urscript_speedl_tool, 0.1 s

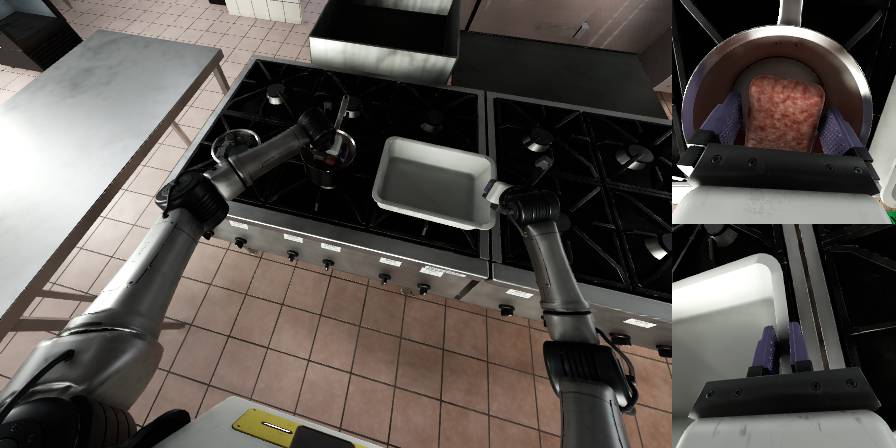R 472 561 378, 15 64 75, 95 11 -28, 16. L -21 563 521, 15 90 41, 94 0 -34, 94. Base. Camera 698, 0 91 42, 100 0 0

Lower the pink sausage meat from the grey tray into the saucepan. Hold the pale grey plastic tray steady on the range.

speedl(in_tool([0.000, 0.000, 0.000, 0.00, 0.00, 0.00]), a=5) # right
rq_move(220) # right
speedl(in_tool([0.073, -0.012, -0.150, 0.00, 0.00, 0.00]), a=5) # left
rq_move(0) # left
set_base([0.000, 0.000, 0.00])
